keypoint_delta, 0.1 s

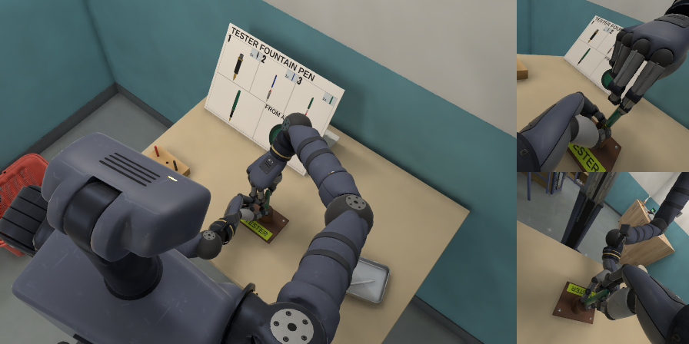R 20 1138 638, 1 100 0, -78 0 -62, 6, tips 14 36 124, 24 60 126, 6 55 124, -10 40 60, -21 40 54. L 13 1211 635, 84 50 23, 26 0 -96, 0, tips 15 -36 124, 16 -55 126, 7 -45 63, -10 -44 55, -22 -42 51. Base. Camera 1274, 0 85 53, 100 0 0

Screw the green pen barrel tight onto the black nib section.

R501499499499500488501500513t503502499i499495499m500500500r500501501l500500501 L500500500499500500499500500t507463481i509539476m500500500r500500500l501500500 B500500500
